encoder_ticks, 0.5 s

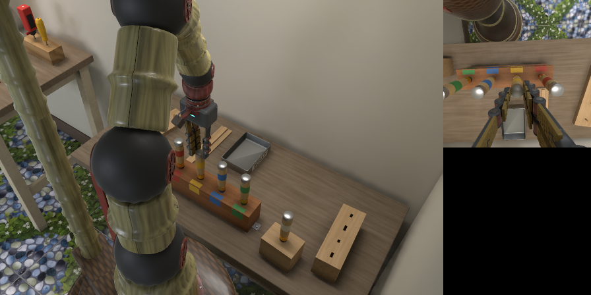R joints -41 2 34 108 0 37 27, 370 298 1010, 0 0 -100, -25 97 0, 25. Torso joints 284. Camera -124 -368 1871, 46 53 -72, 76 -65 1
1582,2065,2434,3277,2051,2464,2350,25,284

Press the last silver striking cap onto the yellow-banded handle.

1582,2064,2435,3278,2050,2461,2350,38,284
